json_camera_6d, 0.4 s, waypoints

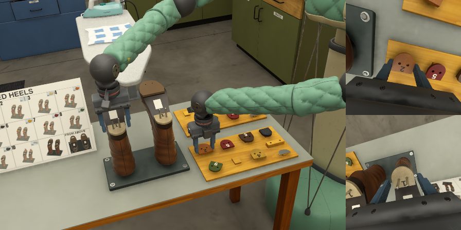R -186 34 1121, 7 82 57, -96 21 -19, 71. L 121 125 1312, 7 82 57, 95 -22 20, 54. Base. Camera 886, -7 -82 -57
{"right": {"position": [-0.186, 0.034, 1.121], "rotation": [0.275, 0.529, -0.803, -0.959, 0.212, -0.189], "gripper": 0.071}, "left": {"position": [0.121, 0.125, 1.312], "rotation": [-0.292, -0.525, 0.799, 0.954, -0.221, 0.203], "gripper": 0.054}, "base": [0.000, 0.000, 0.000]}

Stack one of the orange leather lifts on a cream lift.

{"right": {"position": [-0.188, 0.005, 1.102], "rotation": [0.279, 0.528, -0.802, -0.958, 0.215, -0.192], "gripper": 0.071}, "left": {"position": [0.121, 0.119, 1.308], "rotation": [-0.292, -0.525, 0.799, 0.954, -0.221, 0.203], "gripper": 0.044}, "base": [0.000, 0.000, 0.000]}
